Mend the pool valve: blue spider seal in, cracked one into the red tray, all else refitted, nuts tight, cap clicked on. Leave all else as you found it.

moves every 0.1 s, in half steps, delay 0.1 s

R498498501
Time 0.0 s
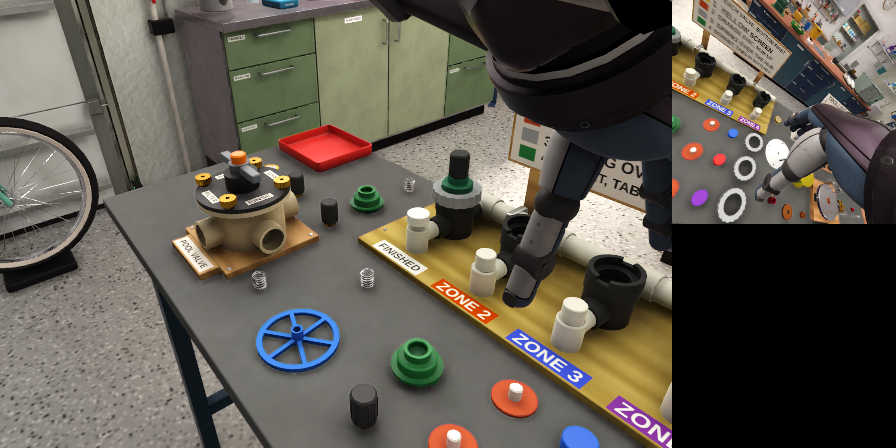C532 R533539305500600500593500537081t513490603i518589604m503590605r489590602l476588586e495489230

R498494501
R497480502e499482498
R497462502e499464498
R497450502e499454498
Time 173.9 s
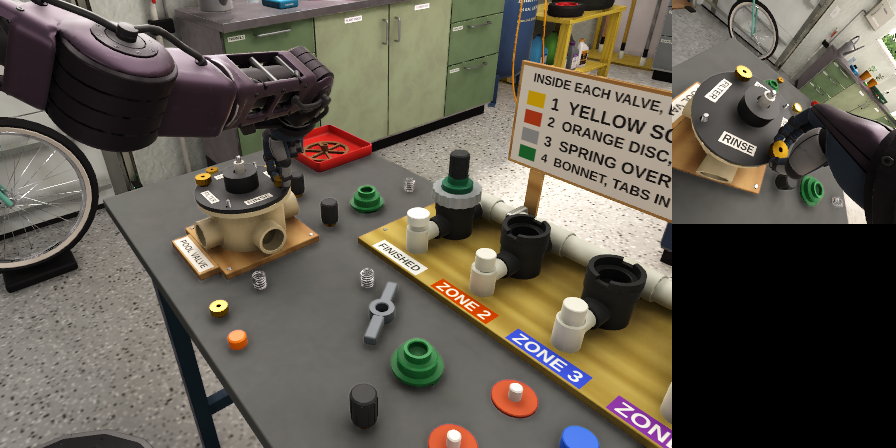C532 R475588431499600500459500591017t511522604i520552605m505552605r491536547l482535542e452528357

R498500501499532498500
R497500502500536500500t501506498i499498499m500497499
R497500507500522500500t500501500i500500501m500499500
R498500508t500498500i500502500m500502500
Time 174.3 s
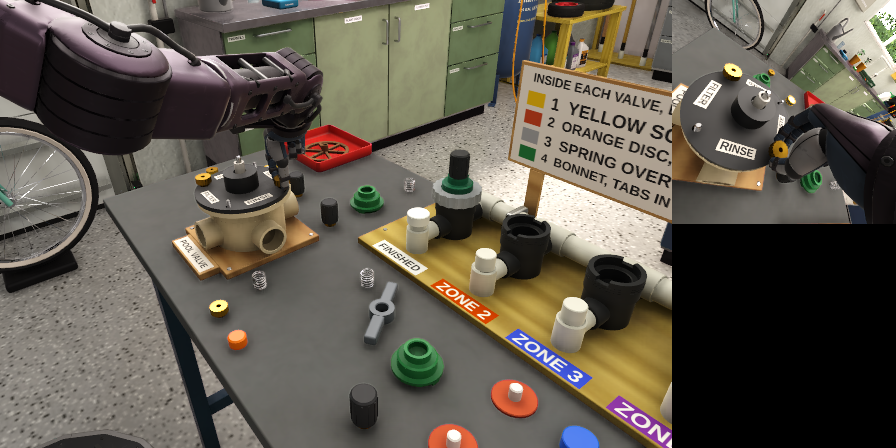C532 R475588431500600499474500597017t511522604i520552605m505552605r491536547l482535542e452528353

Rt500497500i500505500m500505500
Rt501493500i500510500m500512500r500500501l500499501
R497500502t501494500r500498503l500498504
Rt501494500i500506500r500499505l500499503
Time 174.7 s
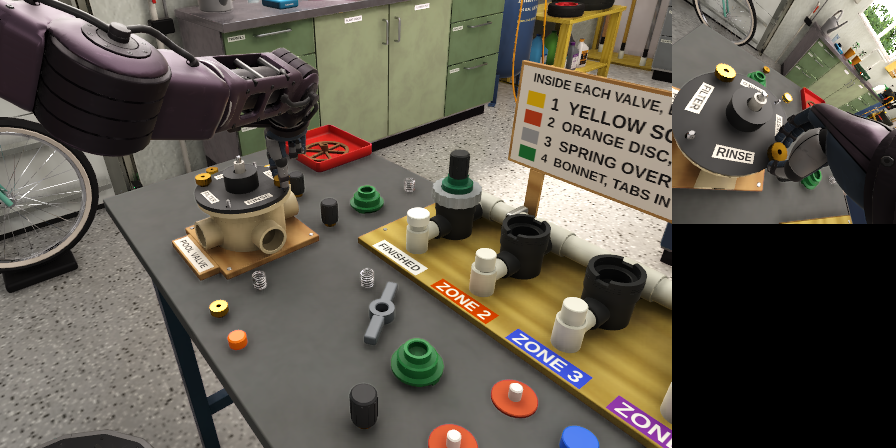C532 R475588432500600499478501597027t511517604i520557605m505557605r491536547l482535543e452528354

Rt501500500i500503500r500499503l501499505
R488498508
R473498517r500500502l501499503e502498503
R471498528l500499502
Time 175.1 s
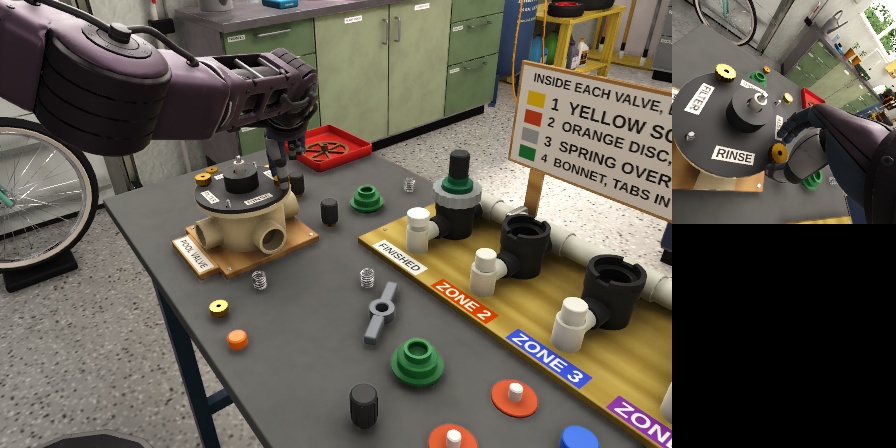C532 R474588432500600499477501597037t513513604i520563605m505564605r491534551l482533548e452528354

R479498537t501504500l500500501
R494498539t500507500r500500502l500500501
R513498535t497509499
R527500520t495508499r500500502
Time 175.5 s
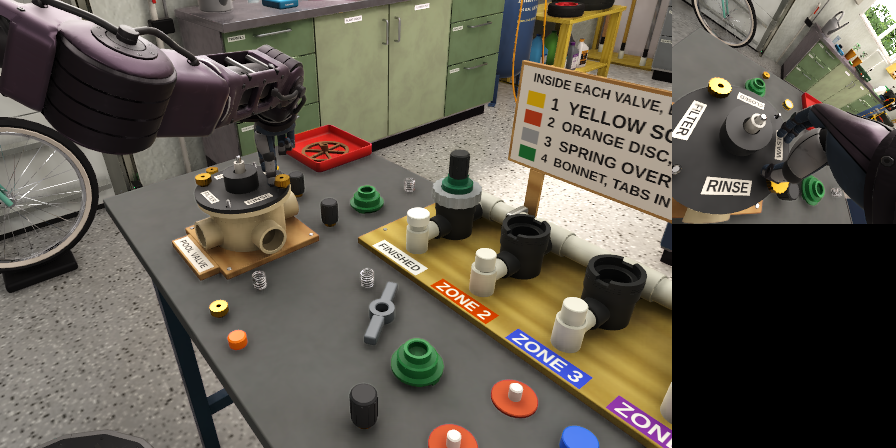C532 R470588438500600499478501597040t517511605i520563605m505564605r491534553l482533549e452529358

R535500503t494505499
R529500482t496502500
R515498469t498499500
R498498463t500497501
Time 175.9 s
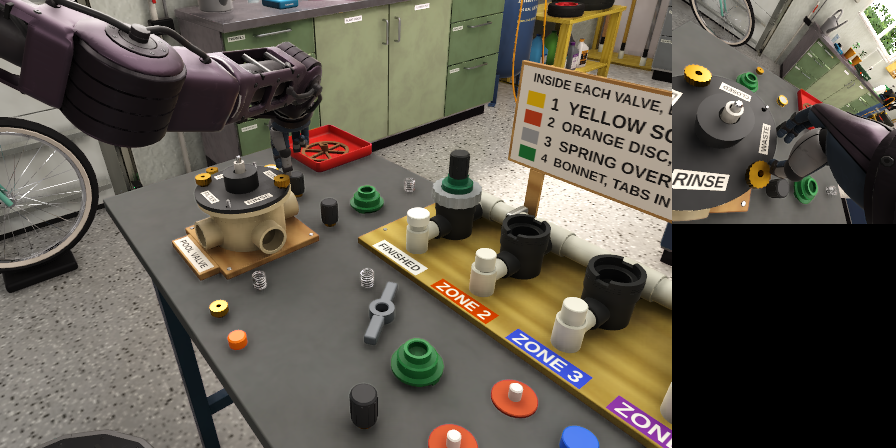C532 R476588440500600499477501597032t512519604i520563605m505564605r491534555l482533550e453529361

R479500468t502494501
R469500482t504493501
R461500499t507495501
R464500518t508499500
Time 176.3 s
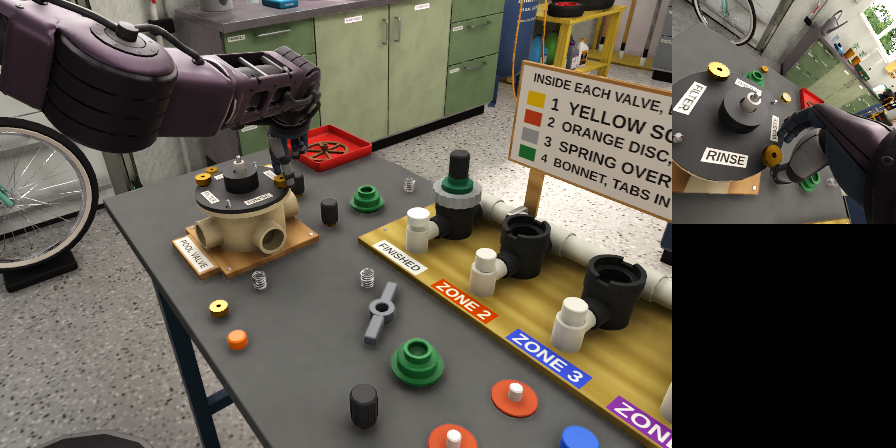C532 R475588433500600499477501597037t507513604i520563605m505564605r491534555l482533550e452528355

R474500533t507504500
R493500540t504507500
R512500537t501508500
R526500521t498507499
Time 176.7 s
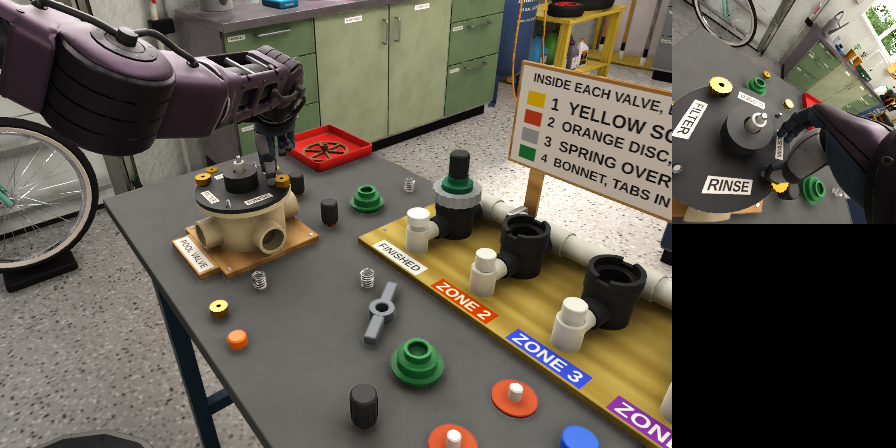C532 R470588438500600499477501597040t517511605i520563605m505564605r491534555l482533550e452529358

R534498502t495505499
R527500480t495502499
R516500466t495498500
R498500463t496495501
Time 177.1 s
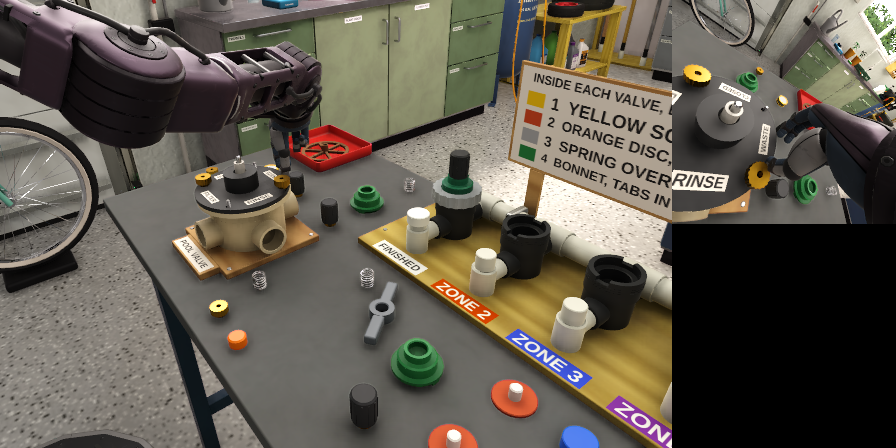C532 R476588440500600500478500597030t515521603i520563605m505564605r491534555l482533550e452530361

R480500465t499492502
R468500480t502492502
R458500498t505494501
R463500519t507498500
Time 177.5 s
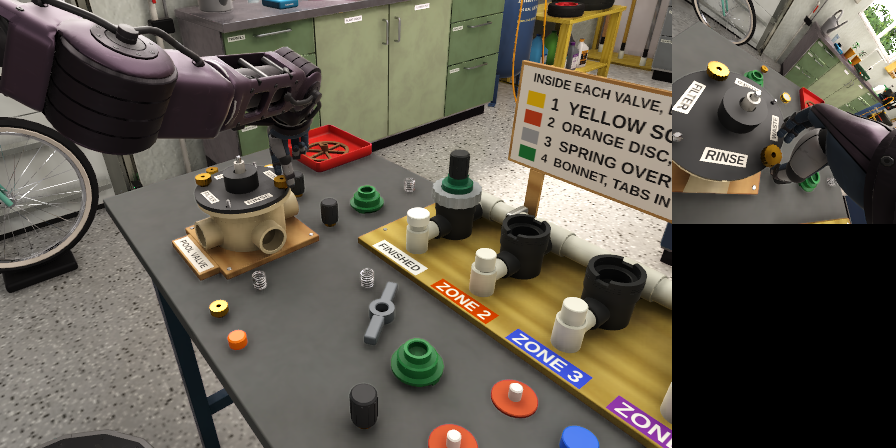C532 R475588433500600499477501597037t506514604i520563605m505564605r491534555l482533550e452528355

R472500535t507503500
R493500540t506508500
R512500537t502511500
R526500521t497510500
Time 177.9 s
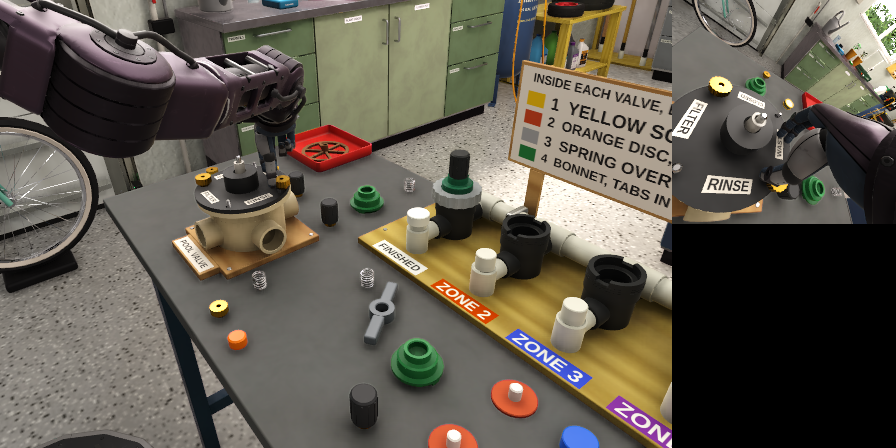C532 R470588438500600499478501597043t518508605i520563605m505564605r491534555l482533550e452530358

R533500503t494507499
R529500482t494503499
R517500468t495500500
R498500461t496496501e503486465
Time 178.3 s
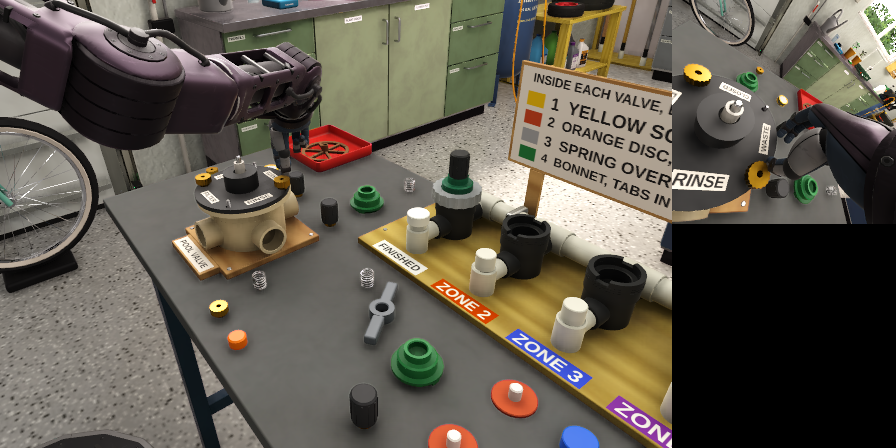C532 R476588440500600499478501597030t515521604i520563605m505564605r491534555l482533550e452530361

R481498463t498494501
R477498475t501493501
Rt505494501
Rt505497500
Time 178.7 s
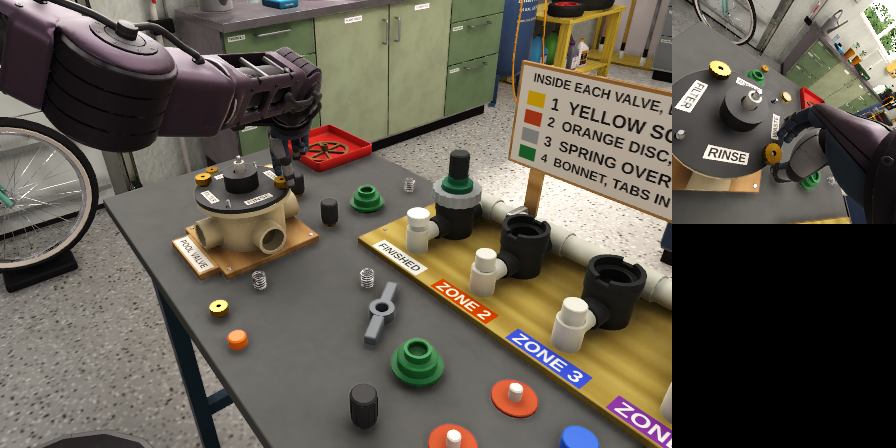C532 R475588433500600499477501597034t507517604i520563605m505564605r491534555l482533550e453527355

Rt505499500
R498500501
R494500502t503501500
R479500509
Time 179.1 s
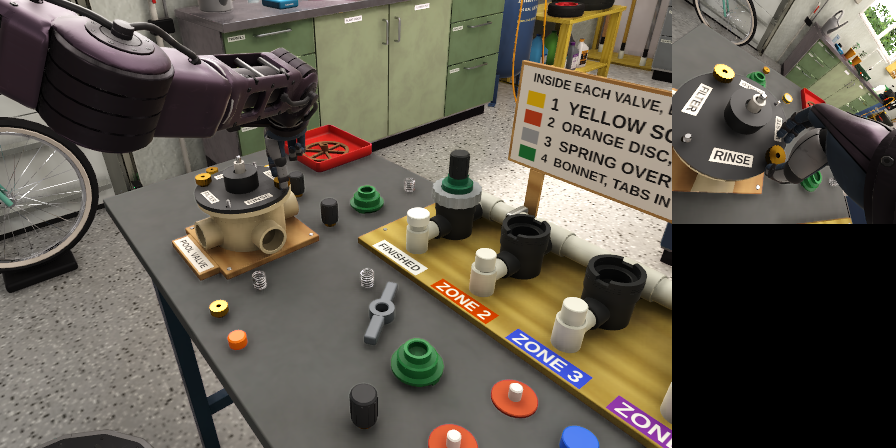C532 R474588433500600499477501597038t513513604i520563605m505564605r491534555l482533550e452527354

R470500517t500502500
R472500530
R484498539t500506500
R504498540t499507500
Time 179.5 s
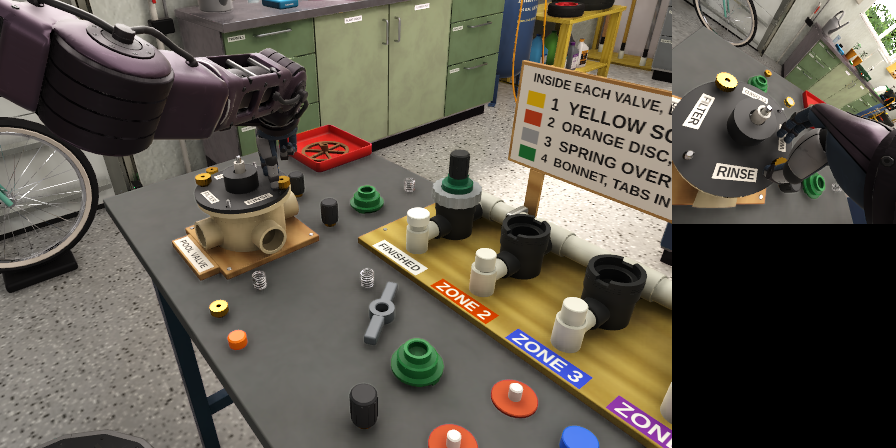C532 R470589435500600499477501597041t514510605i520563605m505564605r491534555l482533550e452528355

R524500530t498507500
R535500511t496504499
R532500491500496500500t498500500
R519498471502482499500t499498500
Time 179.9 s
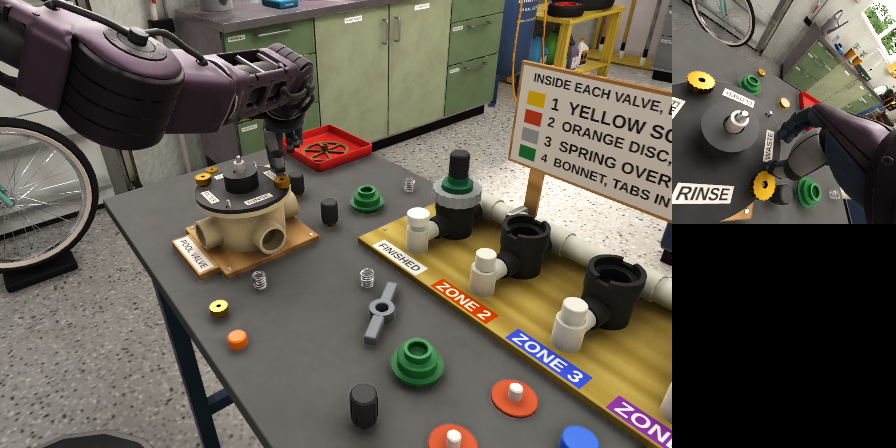C532 R474589441500600499477501597033t513517605i520563605m505564605r491534555l482533550e452530362

R504498459502468499500
R490498454500462500500t501496500
R485498458500466500500t502503500i500495500m500495500
R487498473500480500500t503502500
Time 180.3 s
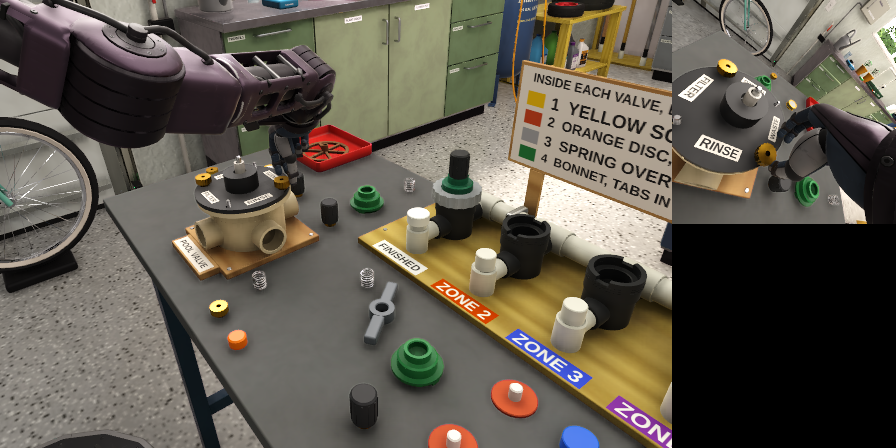C532 R476588434500600500460500592033t510517604i520563605m505564605r491534555l482533550e453529360

R494500487t501500500m500495500
Ri500495500m500495500
Rm500495500
Ri500496500m500495500
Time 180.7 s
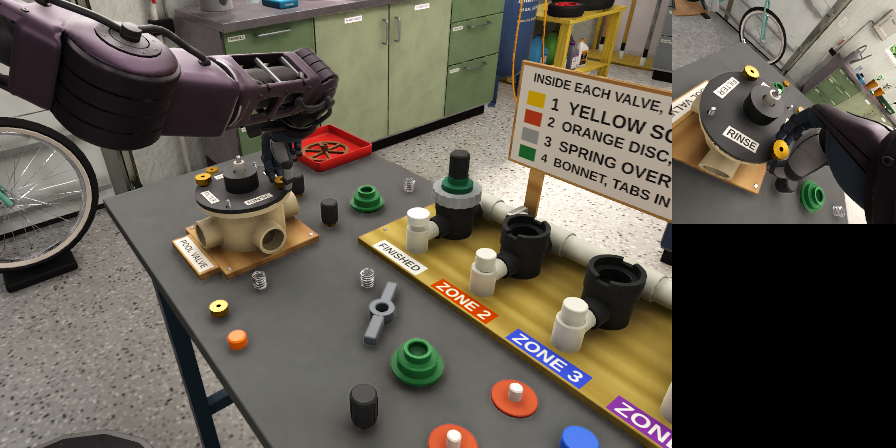C532 R475588430500600500452500588028t513518604i520558605m505558605r491534555l482533550e453528358

R498498501i500495500m500495500
Ri500495500m500499500
Rt500501500i500499500m500499499
Rt500506499i499498499m500497498r500500499
Rt501511498i499496498m500495498r500500497l501500498
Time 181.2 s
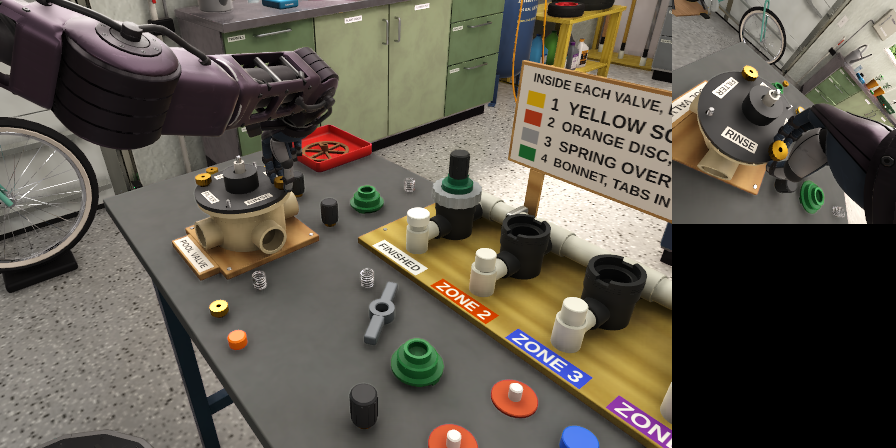C532 R475588431500600500452500588024t513517604i520554606m505554605r491534555l482533550e453528358

Rt501512498i499495498m500494498
Rt501513497i499493498m499492497
R499498498500498500500t502522493i498488496m499488495r500500498l500500498
R499498498500510500500t502524491i498487495m499487494r500500498
R499500498500544500500t502525490i498484494m499484493r500500498l500500498
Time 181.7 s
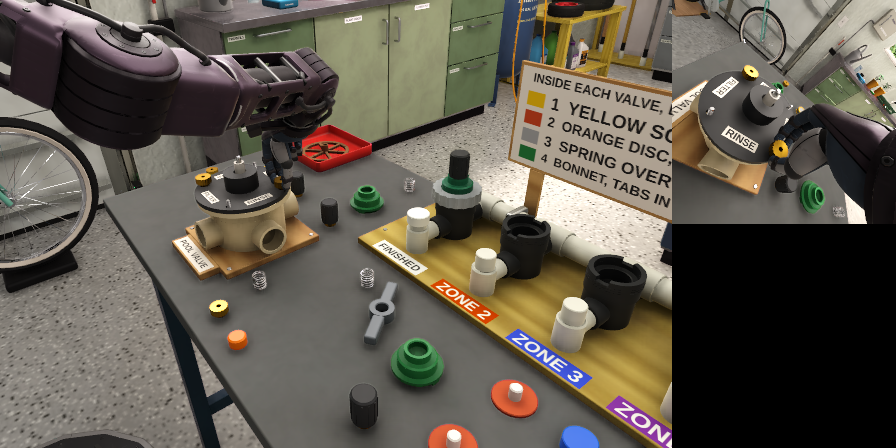C532 R475588430500600500451500587016t513524603i520553605m505553605r492534552l482533548e453528359

R499500498499576498500r500500498l501501498
R499500498499588498500r500500498
R500498500500580500500r500500498l500501498
R498498501503552501500
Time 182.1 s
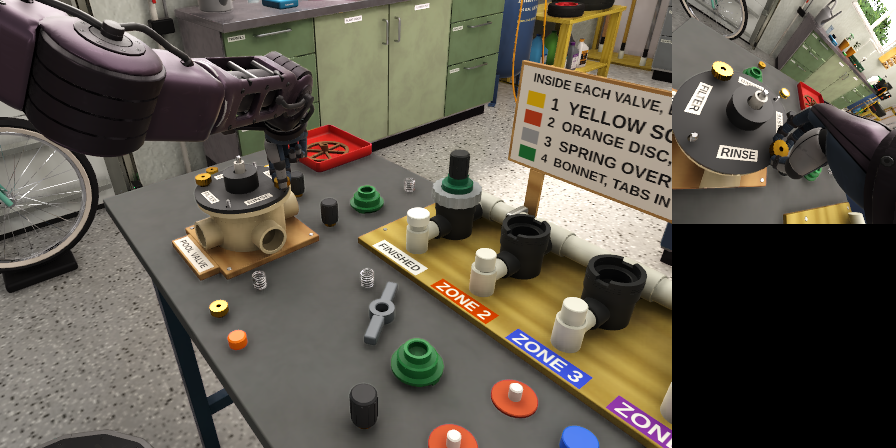C532 R475589430500600499492501600014t511525603i522552605m503552605r492534550l482534545e452527350

R498498501
Rt508524490r500501499l500501499
hold
hold
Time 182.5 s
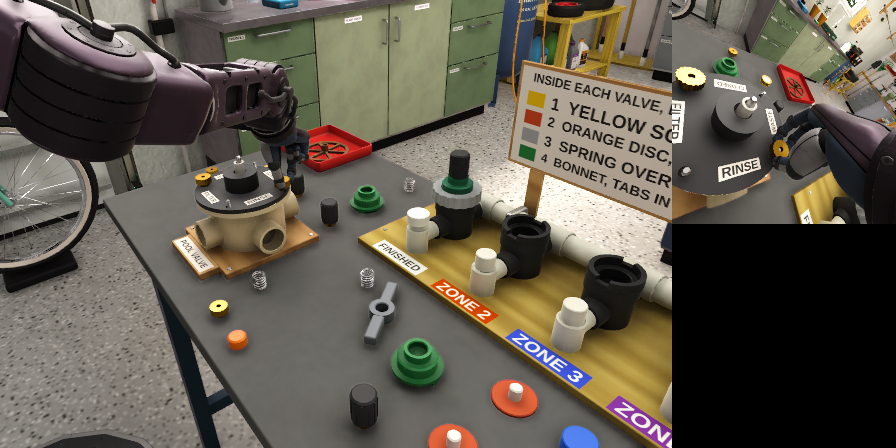C532 R475589430500600500515500599013t509525603i522551605m502551605r492534548l482534544e451526347

R498498501500518500500i495485494r500501499
R497498499498546501500
R497500499500566500500
R498500501499574498500
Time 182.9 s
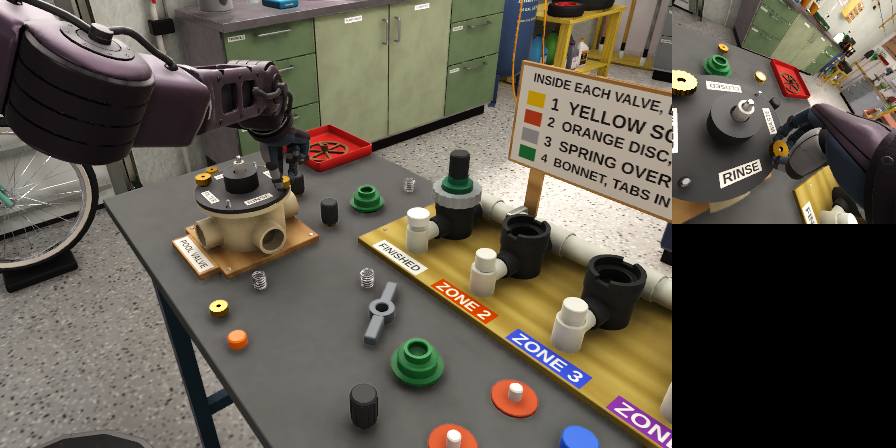C532 R475589430499600500529501596014t510525603i521552605m502551605r492535547l482535543e450527347

R500498500499558498500t509525490i496484494m502485493r500501499
R500498500502530499500
hold
R499498498500502500500
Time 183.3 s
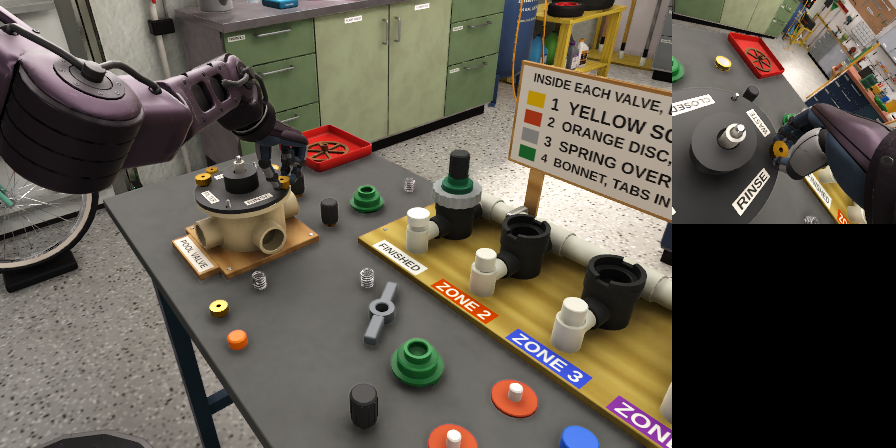C532 R475588431500600500562500578014t508524603i520552605m504551605r492536547l482535543e447533347

Rt512526489
R497500499
Rt509519494i498488496m500489495
Rt502506499i499496499m500497499
Rt500499500i500501500m500501500
Rt500497500i500503500m499503500
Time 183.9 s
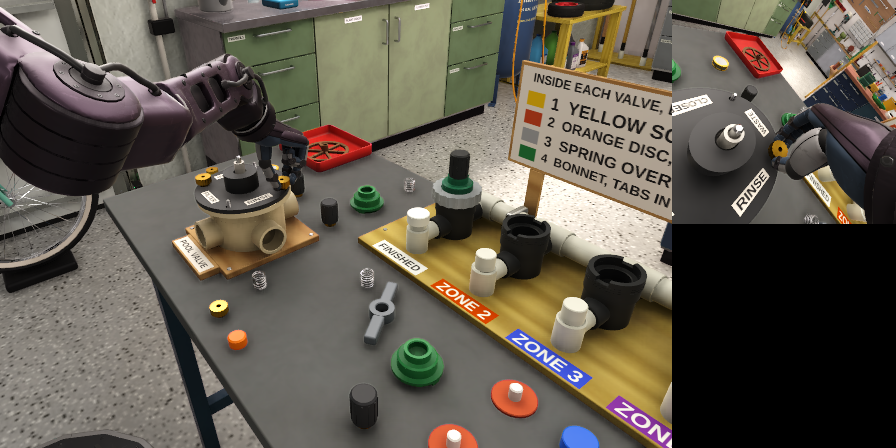C532 R475588430500600500562500578016t509524604i520552606m505552606r492536547l482535543e447533347

R497496499t501495500i500506500m500506500
R497484499t503490500i500512499m500512499r500499501l500499503
R494468506500498500500t503493500m500509499r500498505
R484450520500496500500t503496501i500506500m500505500r500499504l501498504
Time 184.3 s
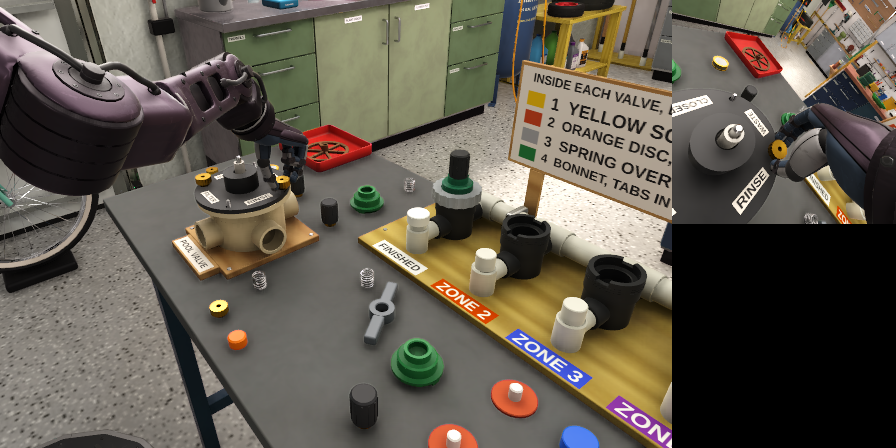C532 R475587430500600500563500578027t509519604i520559606m505559606r492536547l482535544e447532347

R471444540500494500500i500501500r500499506l501499504
R454460565500492500500i500499500
R438482585500492500500r500499504
R431502592500492500500i500499500l500500501
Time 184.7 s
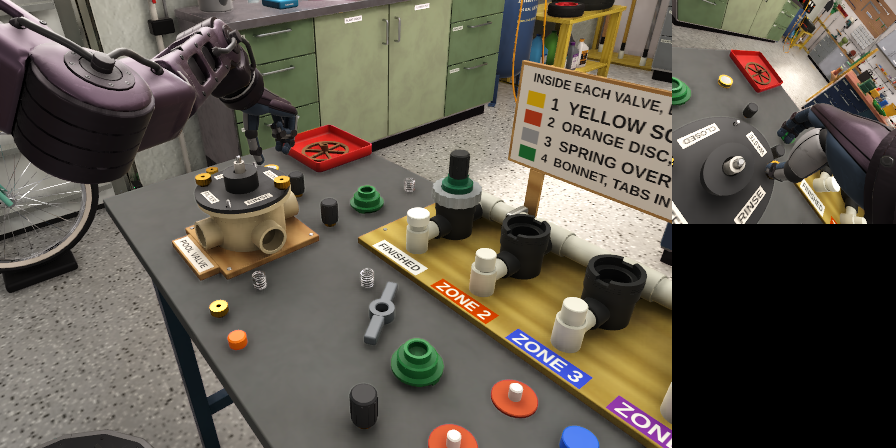C532 R470578438500600500560500580037t512514605i520564605m505564606r492534553l482533549e449533352

R432514594500492500500l500500501
R434524590500492500500
R433530588500492500500
R435534587500492500500
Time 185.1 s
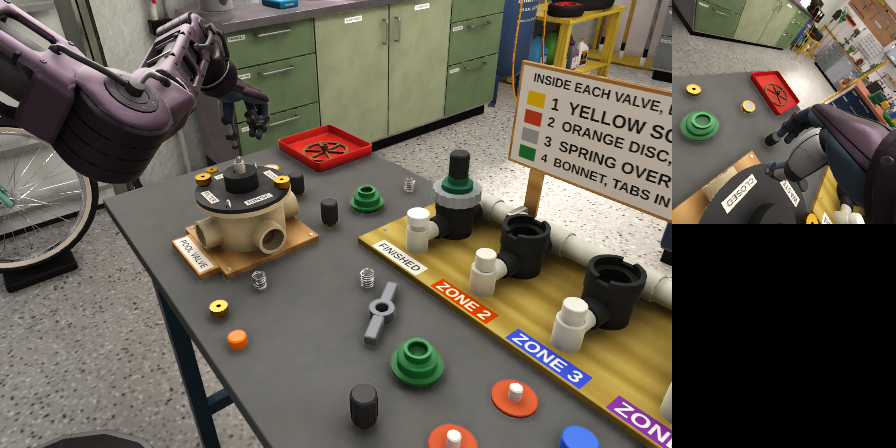C532 R456580457499600500555501583037t512514605i520564605m505564606r492534555l482533550e444542369

R437538586502492499500
R437542586502492499500
R437548583502492499500
R438552581502490499500
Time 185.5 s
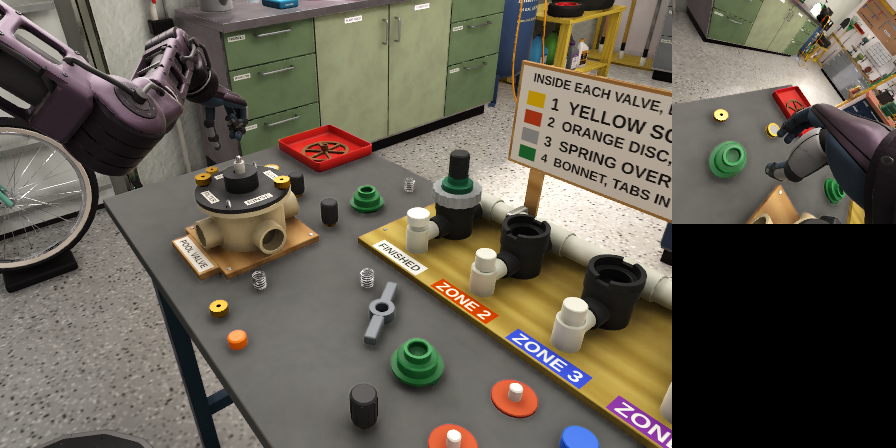C532 R443588474499600500550501587036t512515605i520564605m505564606r492534555l482533550e436547387

R442556576500490500500
R449560569500492500500
R461558554502494499500
R475550531
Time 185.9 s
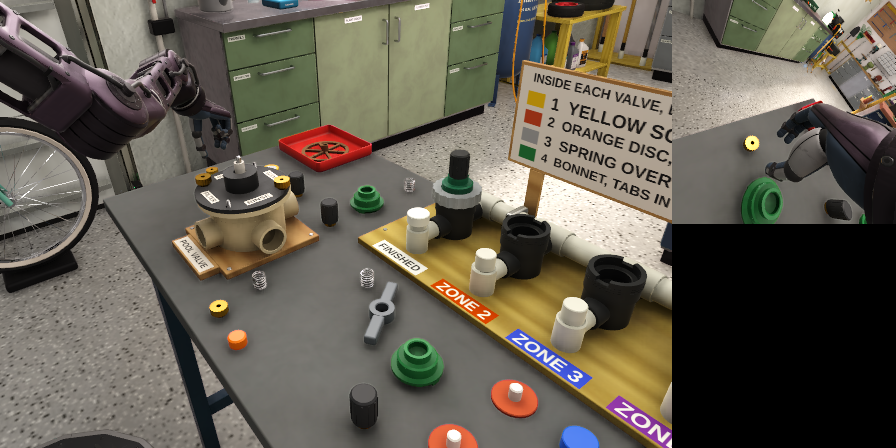C532 R432600490499600499544501590036t512515605i520564605m505564606r492534555l482533550e425549402

R490536511
R497520499
R499506498
hold
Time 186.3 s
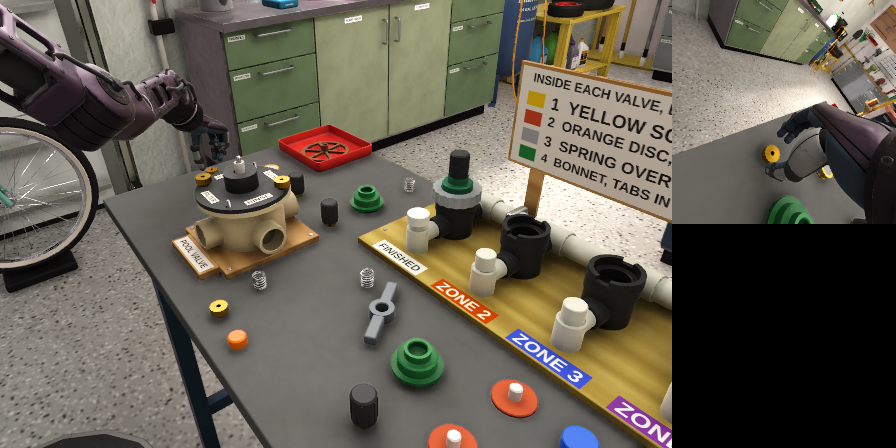C532 R429608495500600500543500590036t512515605i520564605m505564606r492534555l482533550e419549407

hold
hold
hold
R501500497
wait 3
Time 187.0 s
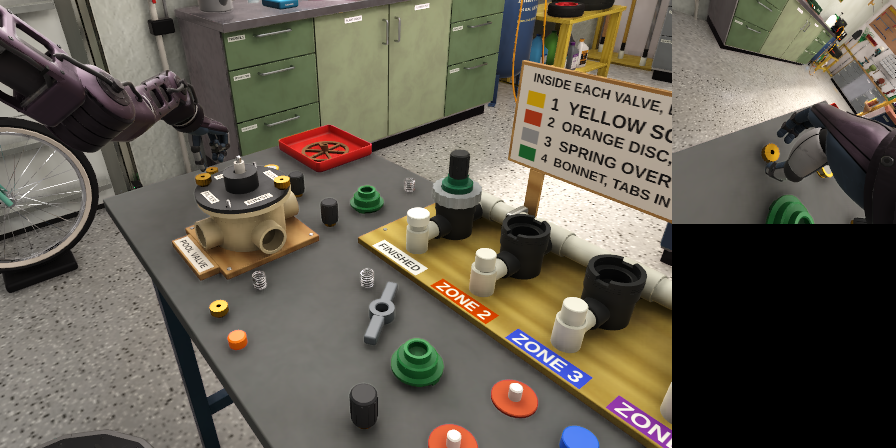C532 R429608494500600500543500590036t512515605i520564605m505564606r492534555l482533550e419549407

R498510501
R498518501
R497524502
R496522500t500506500i500496500m501494500
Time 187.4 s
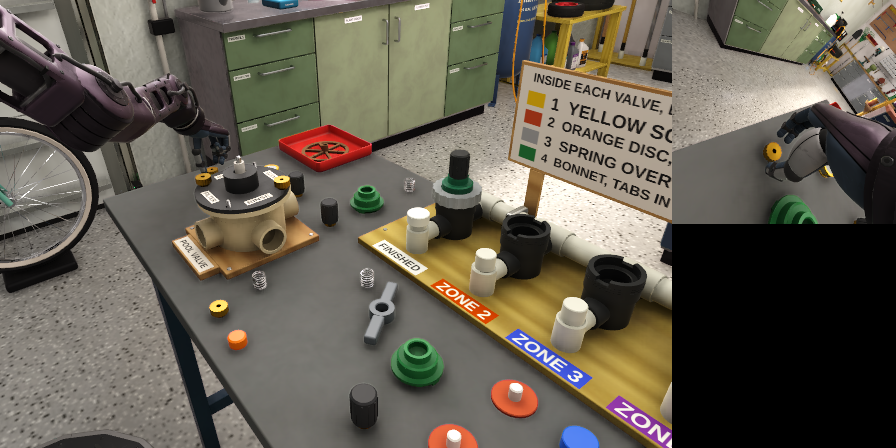C532 R429610494500600500543500590036t512515605i520564605m505564606r492534555l482533550e419549408

R497514499
Ri500496501m500494500
R498500501500498500500t500505500i500496501m500494500
Rt500505500i500495500m500494500
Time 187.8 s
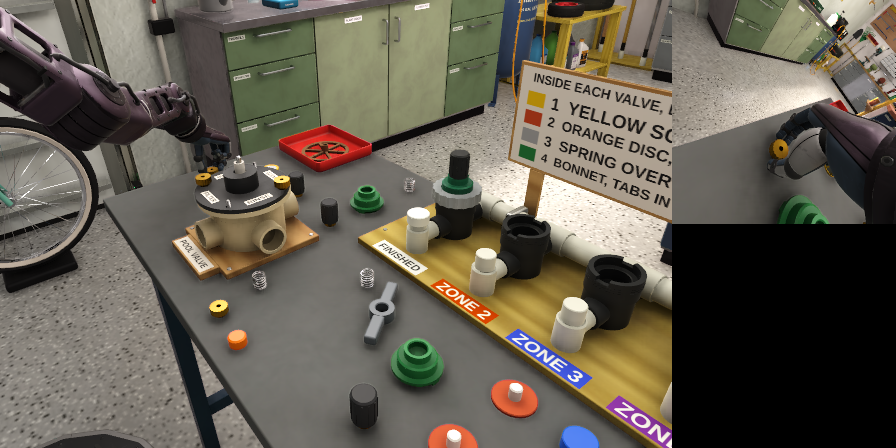C532 R429613494500600500543500590027t512520605i520560605m506558606r492534555l482533550e417549409

Rt500505500i500493500m500494500
Rt500500499i500493499m500499499
Ri500494499
Rt500505499i500498499m500497499
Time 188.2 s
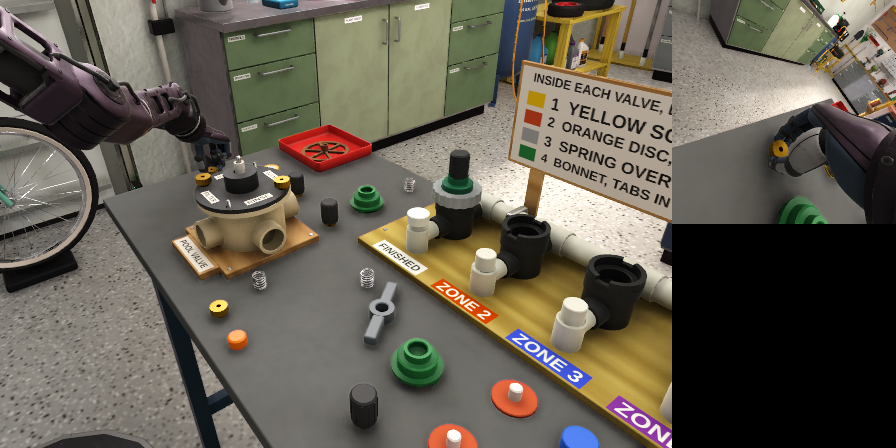C532 R429613495500600500542500591019t512522605i520554606m505554606r492534555l482533550e417549409

Rt501512498i499498499m500494499r500500499l500500499
R499492498m500495499r500500497l500500498
R499478498500498500500i499496499
R501460497500488500500i499495499m499494498l501500498
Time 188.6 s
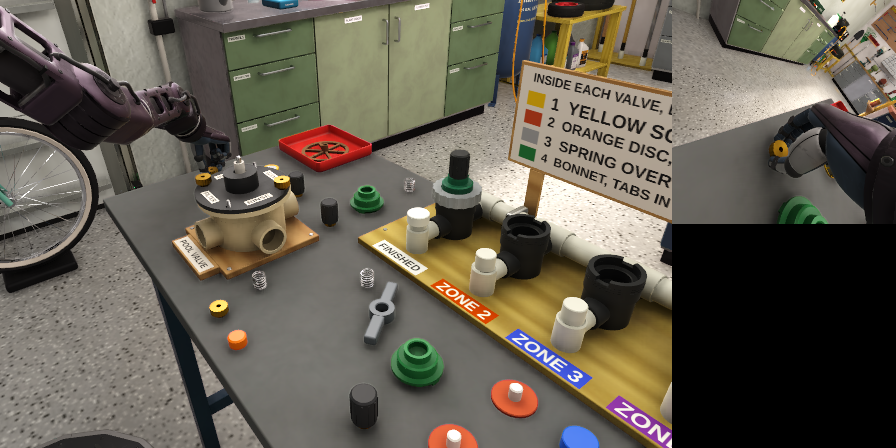C532 R429613495500600500542500591017t512523605i520554605m506553606r492534554l482533549e418549409

R505444492500476500500t501510497m499494497r500500498l501500498e547484477
R511436481500466500500t501511497m499493497r500500498
R517436470500462500500t501512497i499494498m500493497r500500498l500500498
R522442464500462500500t501514496i499493498r500500498l500500498
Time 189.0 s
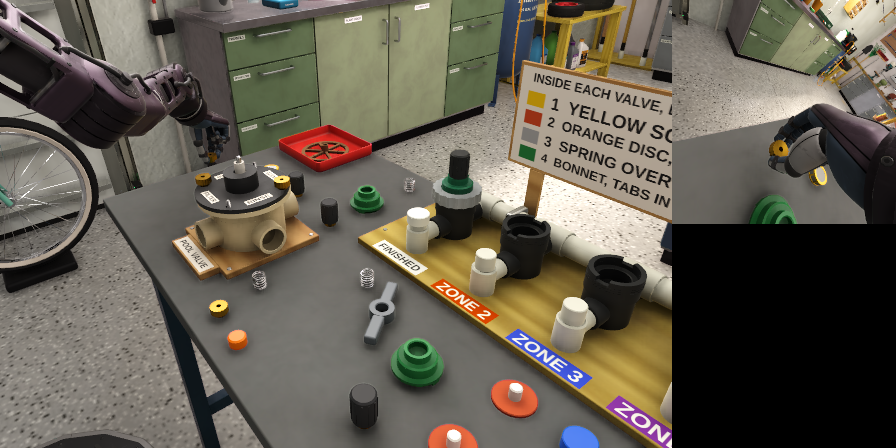C532 R430603493500600500529500596017t513523605i520553606m505553605r492533551l483533547e426547404

R528446458500460500500m500493497r500500498
R532450453500460500500i499494498r500501498l500500498
R532456451498460501500l500501498
R534462449498462501500
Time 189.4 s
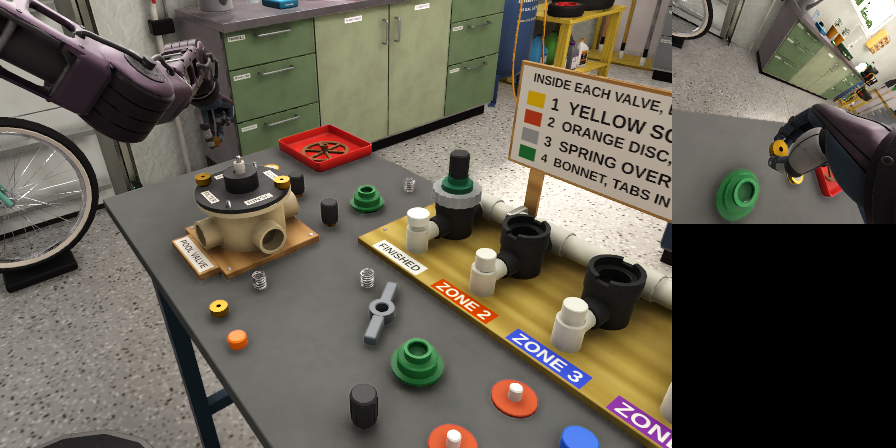C532 R436592485500600500502500600017t513524605i520553606m505552605r492533549l482533545e438541395

R537464447500460500500
R536468446500460500500t500513496r499501499l500501499
R538472445500462500500
R539476442498462501500
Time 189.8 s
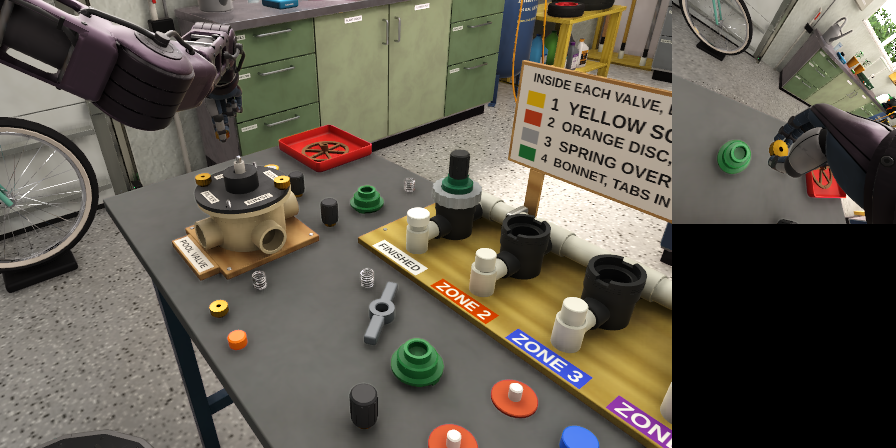C532 R444585474500600500474500597017t513524605i520553605m505552605r492534548l482534543e447534386

R539478442498462501500
R540482443500462500500
R540488441500460500500
R540496441500462500500
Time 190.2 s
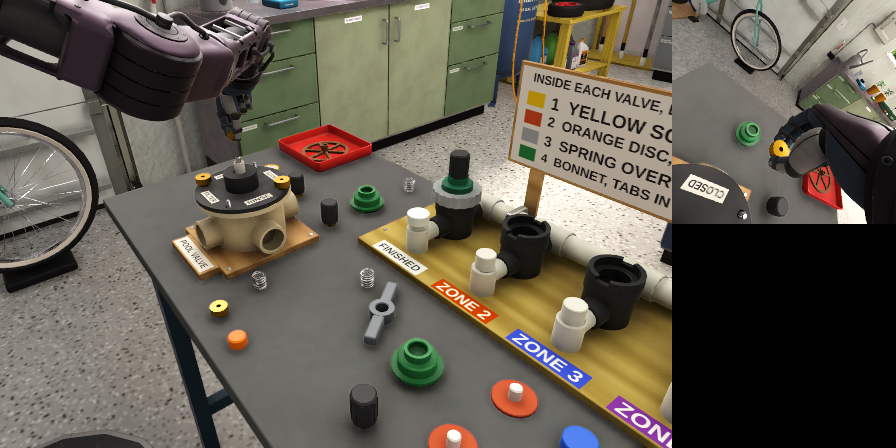C532 R452580462500600500449500586017t512523604i520553605m505552605r491535547l482535543e452530379

R540506443500462500500
R530516454499466498500
R516522473499476498500
R504520488499486498500
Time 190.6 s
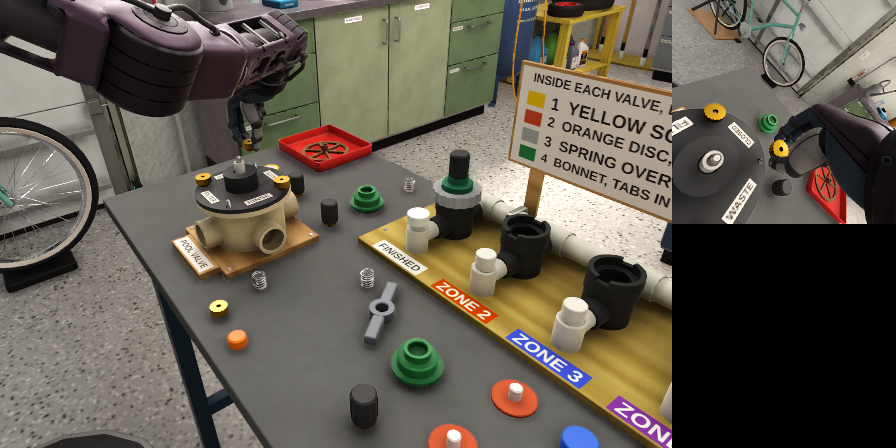C532 R460581451500600500429500570017t512523604i520553605m505552605r491535547l482535543e454528376

hold
R499502498
hold
R498498501500500500500
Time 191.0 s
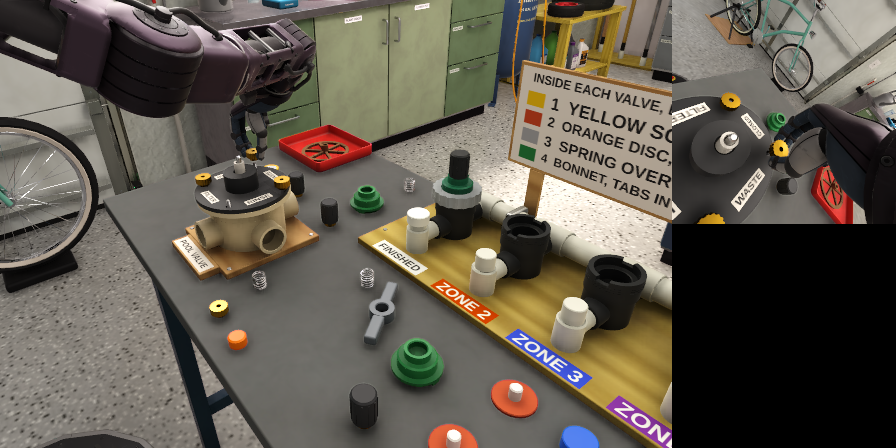C532 R461584449500600500424500565017t512523604i520553605m505552605r491535547l482535543e453528378

hold
hold
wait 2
R496504500t500513497m500492497r500501499
R496510500
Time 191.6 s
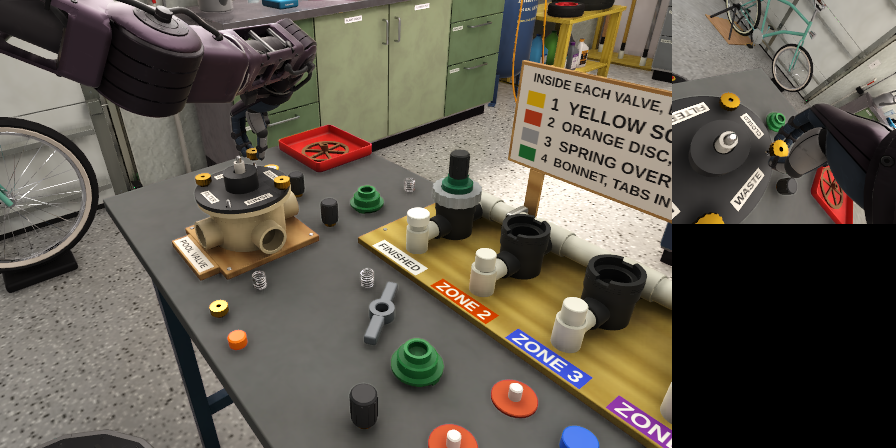C532 R461584449500600500424500565017t512523604i520553605m505552605r491535547l482535543e453528378

R496512500
R496512500
R496512500
R497510499
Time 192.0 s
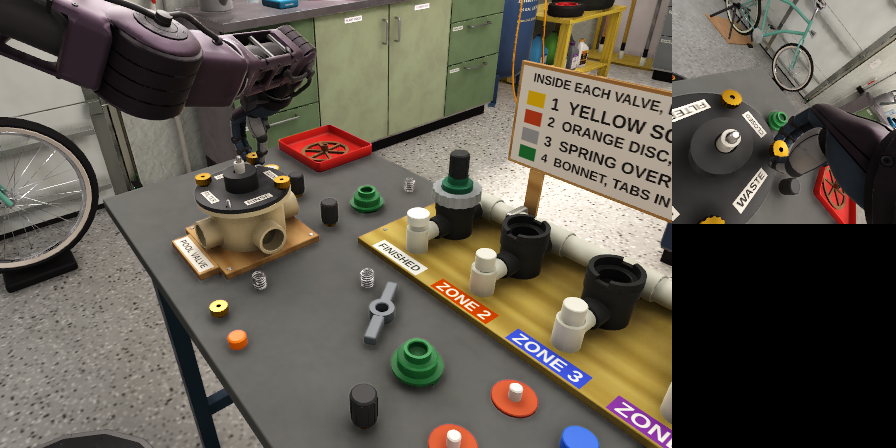C532 R461587449500600500424500565017t512523605i520553605m505552605r492536547l482535542e452529378

hold
hold
R497500499500522500500
R497500499500540500500t500510497i499496499m500494497
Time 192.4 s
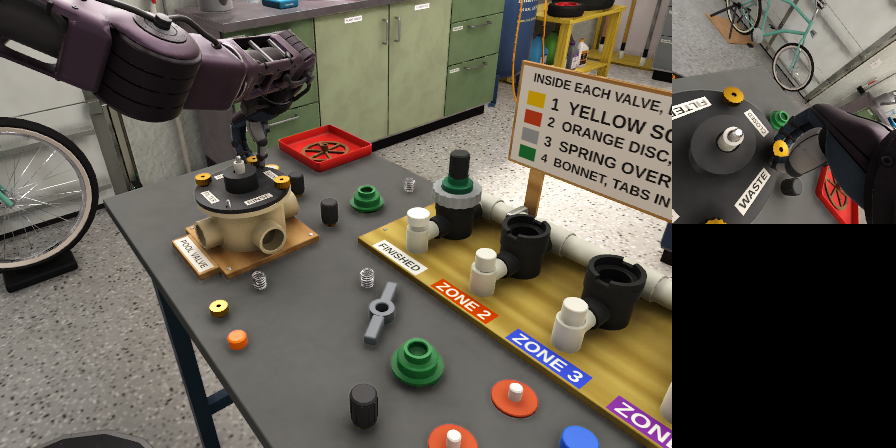C532 R461588449500600500424500565017t512523605i520553605m505552605r492536547l482535542e452530379

R496500500500534500500t500503499i500499500m500498499
R493500504t500499500i500501500m500501500
Rt501497500i500503500m500503500
Rt501496500i500506500m500505500
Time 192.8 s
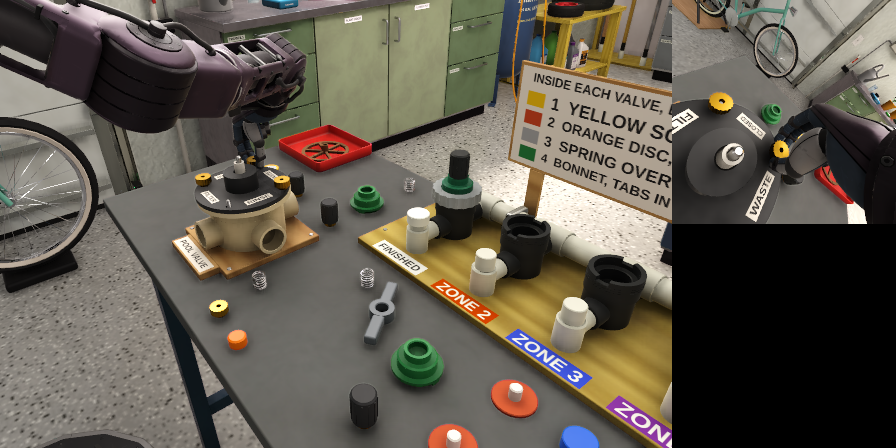C532 R461588450500600500439500579019t511521605i520553605m505553605r492536547l482535542e452531374

Rt501492499i500510500m500511500r500499503l500498502
Rt501493499m500509500l500498504
Rt501496500m500506500r500498506l500499503
R492500503t501500500r500499503l501500505
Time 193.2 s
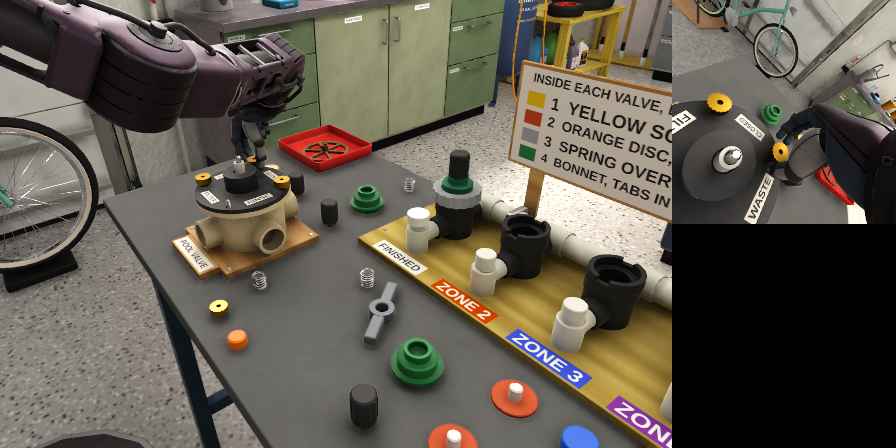C532 R460588450500600500439500579035t512514604i520562605m505562605r492535549l482533544e452531374

R475498506
R463498512t500502500r500500502e501498497
R464498521r500499502
R474498529t500505500r500500502l500500501
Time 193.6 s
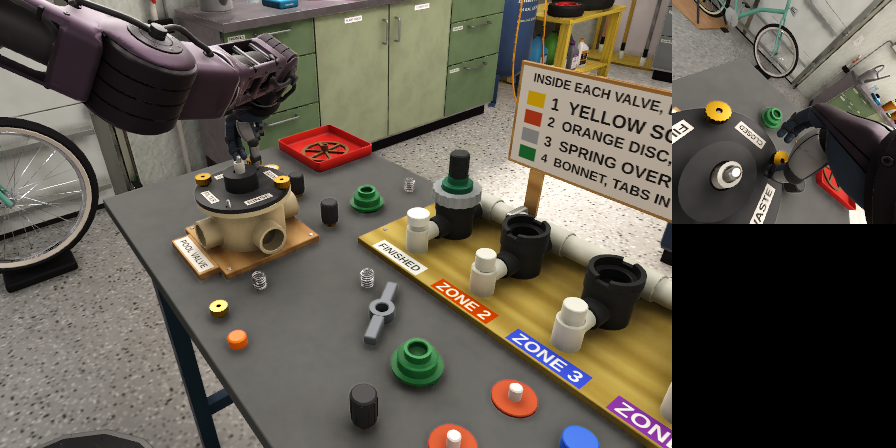C532 R457588451500600500439500579041t513510604i520564605m505564605r492534552l482533549e452531373

R489498535t498508500r500500502
R508498535t496507500
R525500524t494505499
R533500507t494502499
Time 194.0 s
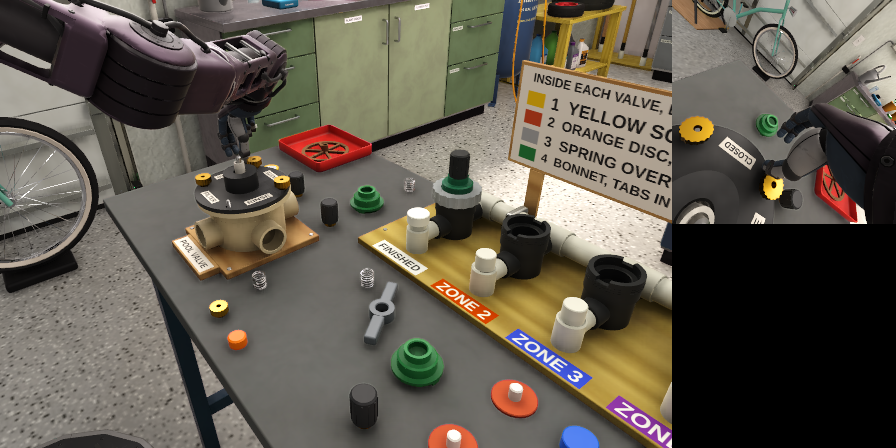C532 R454588457500600500439500579035t516516605i520564605m505564605r492534555l482533550e451531379

R532500487
R522498471t497497500
R503500465t499496501
R487500468t501495501
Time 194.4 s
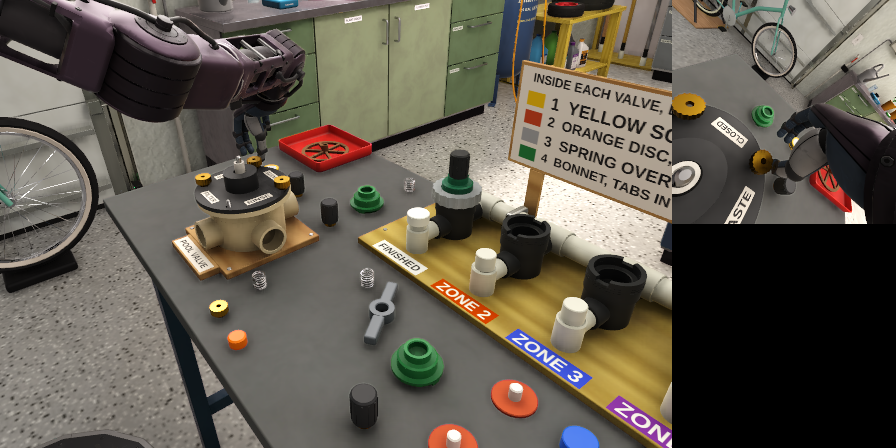C532 R460588456500600500439500579031t509520603i520564605m505564605r492534555l482533550e451531380

R471500478t504494501
R462498493t507497501
R461500513t508501501
R469500530t507505500
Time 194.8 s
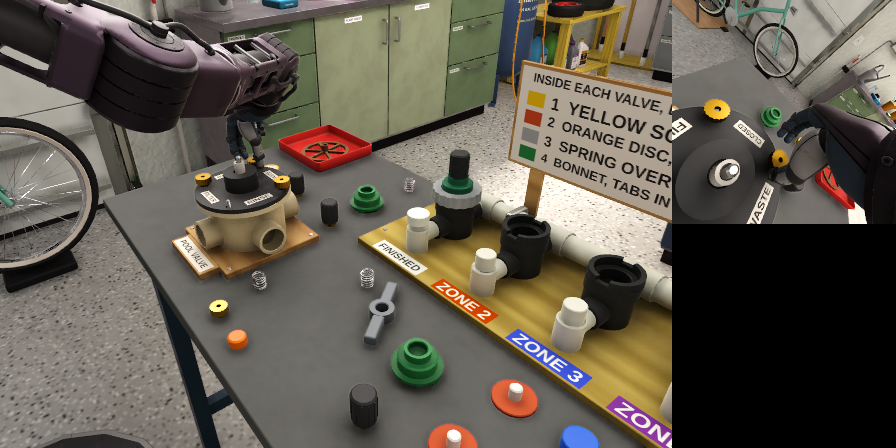C532 R457588451500600500439500579042t508509604i520564605m505564605r492534555l482533550e452531374

R484500539t504509500
R505500537t499510499
R522500526t496508499
R533498510t494504499
